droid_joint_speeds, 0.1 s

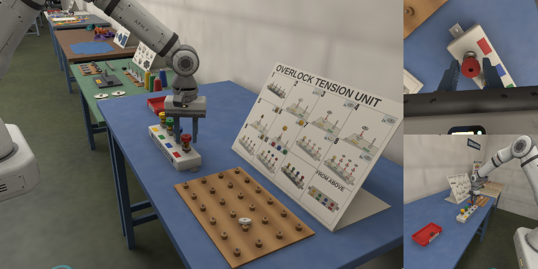R joints 32 35 97 0 49 99, 535 -296 82, -1 0 -100, -76 65 1, 38. Torso joints 530. Camera 79 -982 497, 54 72 -44, 80 -60 -1

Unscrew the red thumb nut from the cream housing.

[0.00, 0.00, 0.00, 0.00, 0.00, 0.00, 0.85, 0.000]
